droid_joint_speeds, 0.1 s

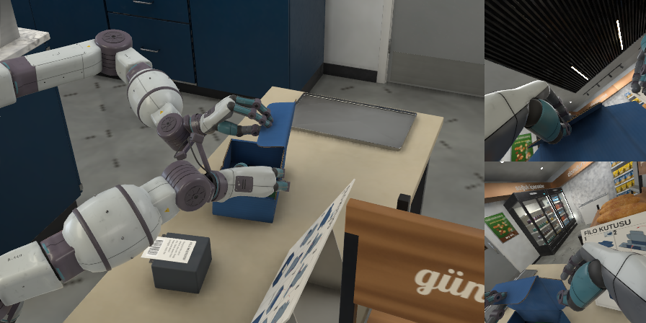R joints 120 30 -75 76 83 -36 67, 989 58 223, 4 85 -53, 100 -4 0, 24, tips 21 36 153, 30 80 154, 6 80 154. L joints 122 55 -97 106 -35 -62 113, 946 261 232, 96 6 -28, -28 -2 -96, 1, tips 21 -48 152, 30 -69 155, 6 -69 156. Torso joints 274. Base. Camera 1236 -1097 1084, -21 80 -57, 97 22 -4

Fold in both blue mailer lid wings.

[0.00, 0.00, 0.00, 0.01, -0.01, 0.00, 0.01, 0.80, 0.000, 0.000, 0.000, 0.000, 0.000, 0.000, 0.000, 0.000, 0.000, -0.27, -0.13, 0.01, -0.25, -0.67, -0.28, 0.36, 1.00, 0.000, 0.000, 0.000, 0.005, -0.013, 0.004, 0.000, 0.000, 0.000, 0.000, 0.000, 0.000, 0.00]
